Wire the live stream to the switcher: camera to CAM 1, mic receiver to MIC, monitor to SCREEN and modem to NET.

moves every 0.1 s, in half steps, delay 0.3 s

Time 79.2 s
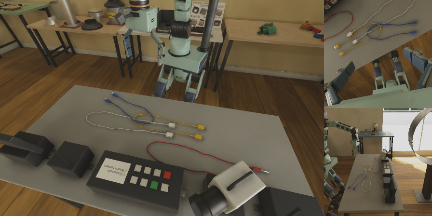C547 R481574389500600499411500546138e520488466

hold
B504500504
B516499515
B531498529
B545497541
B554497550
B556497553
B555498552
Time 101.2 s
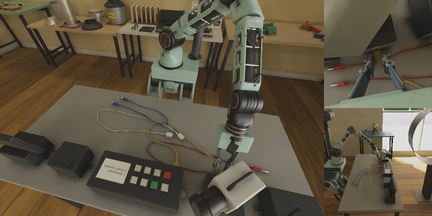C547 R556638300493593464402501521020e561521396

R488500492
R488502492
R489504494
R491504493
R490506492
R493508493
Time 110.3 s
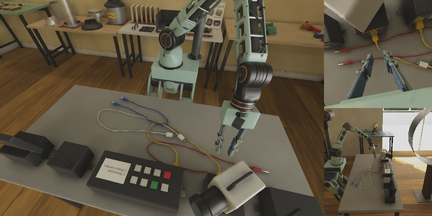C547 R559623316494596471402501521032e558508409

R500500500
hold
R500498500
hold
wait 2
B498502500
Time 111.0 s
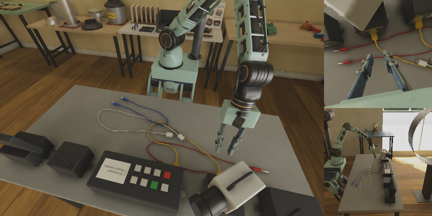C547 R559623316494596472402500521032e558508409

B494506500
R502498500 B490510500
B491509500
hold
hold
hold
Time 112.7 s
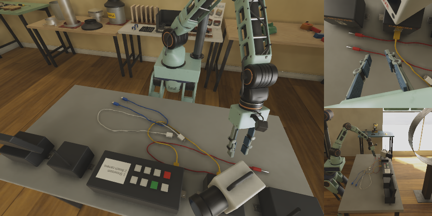C547 R572625315506595470402500481044e554507406

R548524482497428494500e462538442
R544526482497434494500
R538528485497440494500
R531526489499458496500
R525524490499476496500
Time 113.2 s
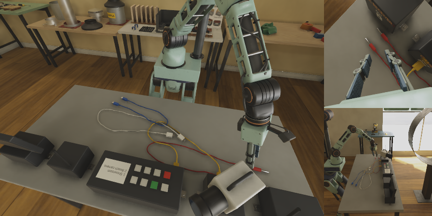C547 R586630310528594479441500419044e542514391

R515516495500488498500
hold
hold
hold
R502512502498502500484
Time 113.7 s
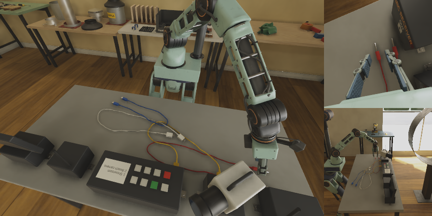C547 R594637307536593490472500404044e539524381

R504524501
R505530503
R500528500
R500522500
R500516500
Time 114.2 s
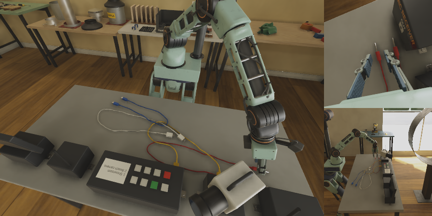C547 R595639307536593489471500404033e540525381

R500510500
R500508500
R500510500
R500510500502500500490
R500510500502500500490
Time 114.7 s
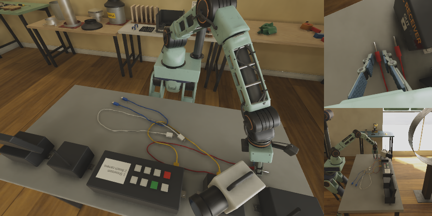C547 R595644307536593489471499404028e540528379

R500510500500500500490
R501508506502500500479
hold
hold
hold
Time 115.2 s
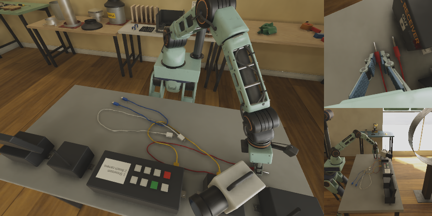C547 R595644306536592488471499404016e540528379

hold
hold
hold
R495480505500502502500
R485452509500508502500
R459428511500524500500
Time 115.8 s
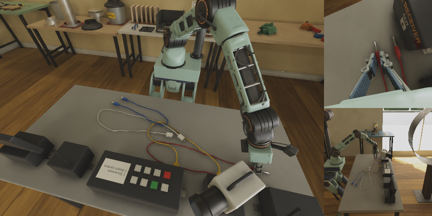C547 R595644307536592488471500404012e540528379

R432428518502538500500
R405448525502546500500
R385472528500550500500e473436557
R375490530500550500500
R373498530502550502500
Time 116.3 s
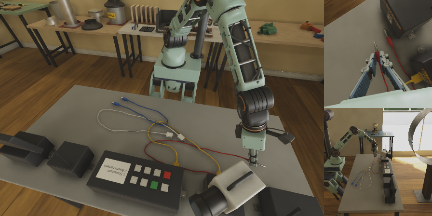C547 R584630310533592481451500413012e536516387

R371500530502552502500
R375500530502552502500
R374502532500552502500
R373502530500552502500
R373504530500552502500
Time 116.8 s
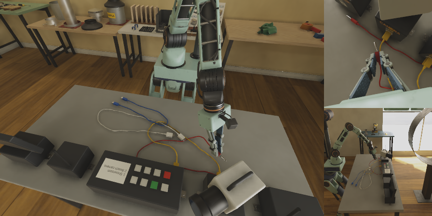C547 R550628318521592468416500445012e528502401

R375508528502552502500
R377520527500552502500
R380532525500552502500
R398540509500542502500
R421538487500530502500
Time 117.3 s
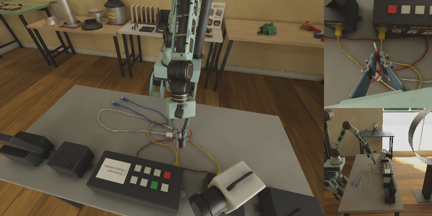C547 R519629326505592462401500487012e522497408

R448530470500518502500
R473516464
R492504477
R499500492
hold
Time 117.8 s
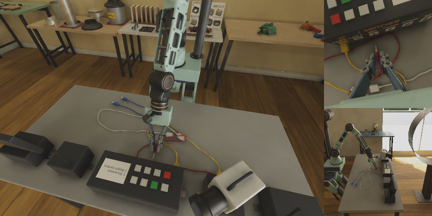C547 R493638325492593463402500522012e517502400

hold
R495498495e506502497
R492496491500500498500
R496498487
R498500486
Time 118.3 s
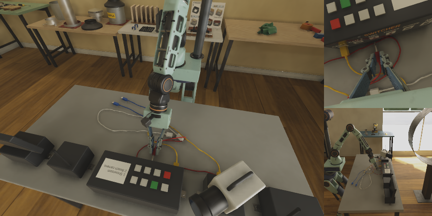C547 R493638323491592463402500521012e517503398

R497500482
R494500479
R494500477
R494498475
R496498474
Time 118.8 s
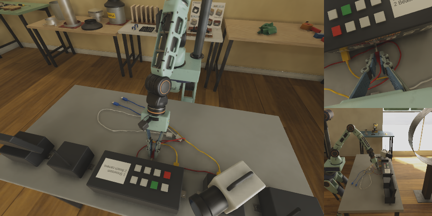C547 R491638319492593463402500522012e518505396

R495500472
R493498469496500503500
R492498465494500501500
hold
R496498478494500501500
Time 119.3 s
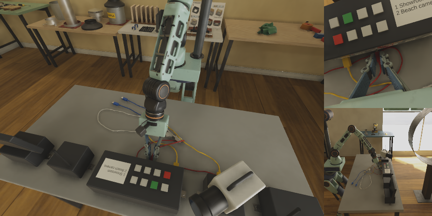C547 R490638314492593464402500522012e519507393

hold
hold
R498498490496500503500
R500500502
R501500504498500500500
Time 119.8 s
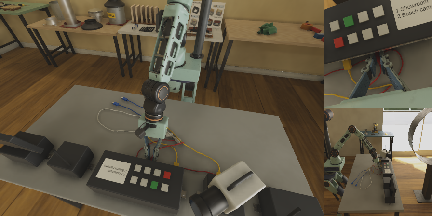C547 R490638312492593463402501521012e519508391

hold
hold
R500500502500500500512
hold
hold
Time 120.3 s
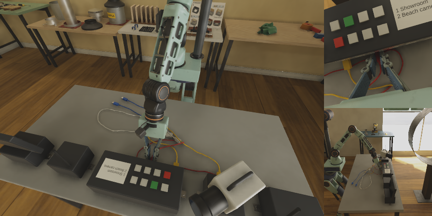C547 R490638313492592463402500521012e519508392

hold
R500496502
R508478509
R523458514500498500504
R557456512500486500500
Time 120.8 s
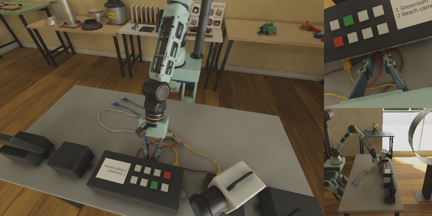C547 R490638313492592463402500521025e519508392

R591468509502472500500
R614482505502462500500
R624492501500458500500
R628498498500456500500
R628500498502456500500e529504503
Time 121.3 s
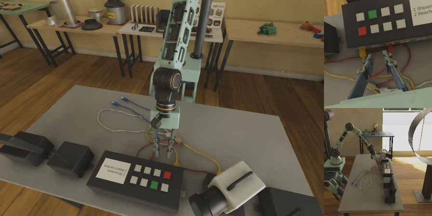C547 R505629316497593462400500507029e524502400

R630500498502456500500
R628500498502458500500
R628498498502458498500
R627498496500458498500
R625498497500458500500
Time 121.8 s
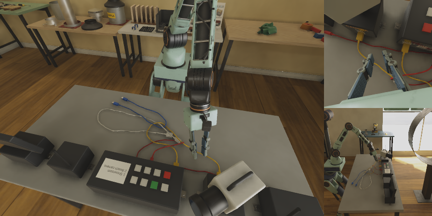C547 R540629315512593465406499467029e531502402

R625500493500456500500
R620508475500458498500
R608518455500460498500
R580528435502462498500e525574435
R552534424500466498500e516584430
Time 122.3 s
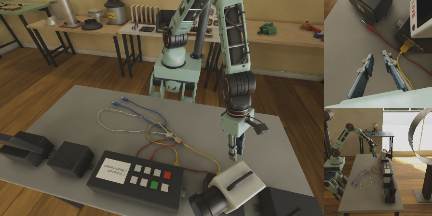C547 R574628314524593473427499432029e539506398

R529530432500476498500e504574442
R512520451500488498500
R501508473
R498504490
hold
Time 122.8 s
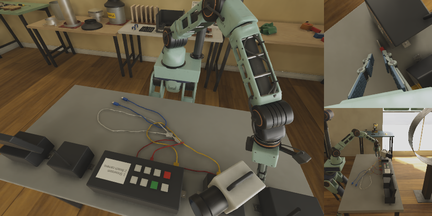C547 R591635298530594483449501414029e545525383

hold
hold
hold
R499506496498500500497
R497512494
R497516492
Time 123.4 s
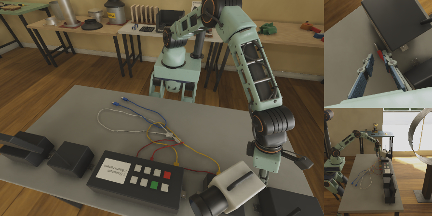C547 R591636295531593482450501413029e544529380

R497518492500498500500
R499522496
R500524498
R500520500
R500516500
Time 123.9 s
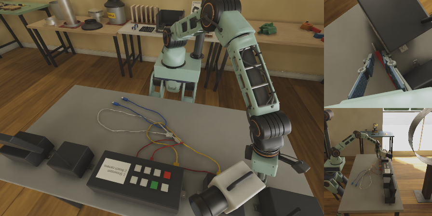C547 R590640293531593482451500413026e544531378

R500508500
R500506500
hold
hold
R500506500502500500490
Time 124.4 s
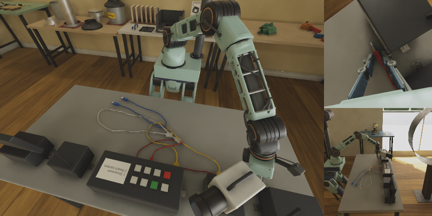C547 R590644293531593482451500413025e544534377

R500506500502500500490
R500506500500500500474
hold
R503504504
hold
hold
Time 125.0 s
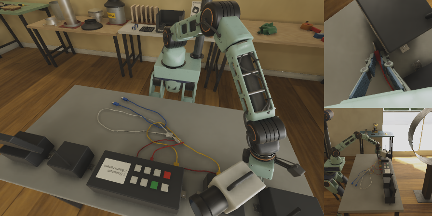C547 R590644293531593482451500413013e544534377

hold
R507482507502508500500
R512460510502520500500
R518450513500540502500
R525460516500560502500
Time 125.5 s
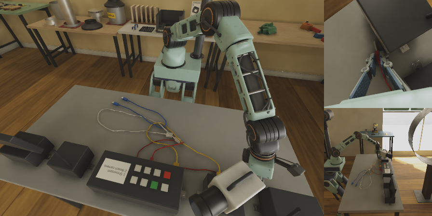C547 R590644293531593481451499413012e544534377

R534476521498570502500
R539486526498574502500
R541496527500576502500
R543502527500576500500
R541508523498572502500
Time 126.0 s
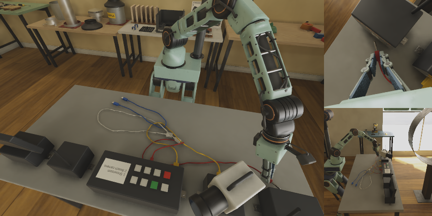C547 R595635296523593473423500436012e557525389

R538510518498566502500
R533514504498552500500
R522516488498536500500
R507514472500520498500e513552480
R498510466e499538472
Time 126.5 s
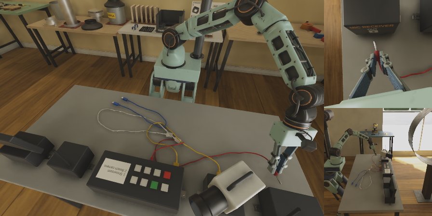C547 R607635304498593464400499504012e581534404

R496506476e492516479
R498500490
hold
hold
R495500495
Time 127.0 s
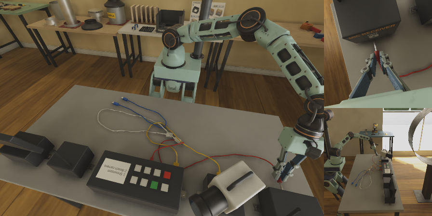C547 R610638298492593465402500521012e584545400

R492500489
R494500487
R498500486500502500500
R495500483
R494502479
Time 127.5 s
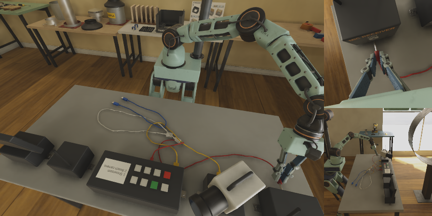C547 R609638297492593464402500521012e584545400

R494500475
R494500475
R494500475
R493502473
R493502469496500501500
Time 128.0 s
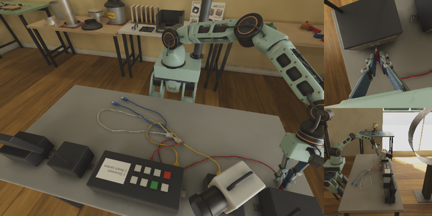C547 R608638292492593464402500522012e582549395

R492502467494498501500
R494500477
hold
hold
R498500490496500499500
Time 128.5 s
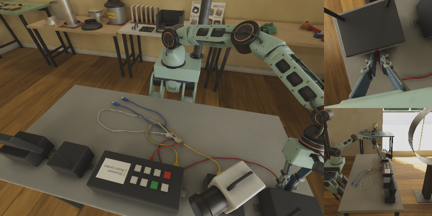C547 R607638288492593465402500522012e579554391

R500500502498500498500
R501500504
R501500504
hold
hold
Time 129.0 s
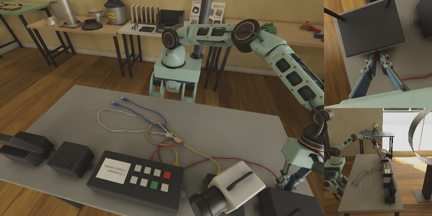C547 R607638288493593465402500522012e579552391

R501500504500500502512
hold
hold
hold
R497488505
R493466515
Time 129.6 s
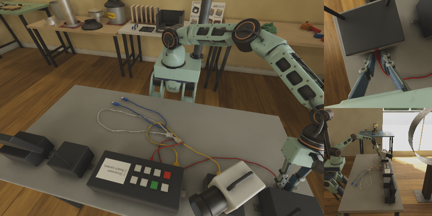C547 R607638288492593464402500521025e580552392

R473454529500492500520
R445460544500478500500
R418474553502468500500
R403488559502462500500e441388533
R389498562502458500500e418394520
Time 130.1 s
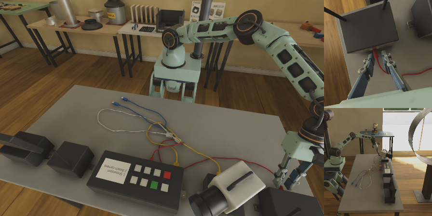C547 R604632292493593464402500519025e580543396

R385500564502456500500
R385500562502456502500
R385502562502454502500
R385500562502454502500
R389498560502456500500
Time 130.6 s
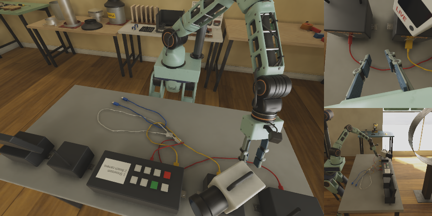C547 R578628307507593463401501483045e561513404

R387500562502454500500
R385500561502454500500
R385500560502454500500e398486520
R386500558502454500500e414492521
R386502558502454500500e424498517
